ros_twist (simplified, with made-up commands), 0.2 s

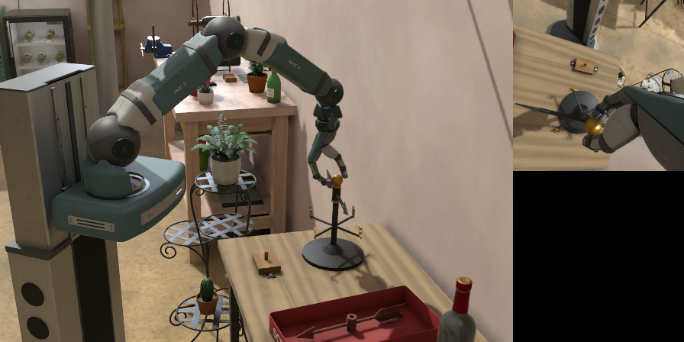R 451 460 239, 60 1 -80, -80 0 -60, 33, tips 15 22 125, 24 71 126, 6 71 125. Base. Camera 776 -1085 897, -31 87 -38, 94 34 0

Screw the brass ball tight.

twist: {linear: {x: 0.002, y: -0.013, z: -0.003}, angular: {x: 0.00, y: 0.03, z: 1.98}}
gripper: {position: 0.034}
thumb: {thumb_x: 0.000, thumb_y: 0.000, thumb_z: 0.000}
index: {index_x: 0.000, index_y: 0.000, index_z: 0.000}
middle: {middle_x: 0.000, middle_y: 0.000, middle_z: 0.000}
cmd_vel: {linear: {x: 0.000, y: 0.000}, angular: {z: 0.00}}
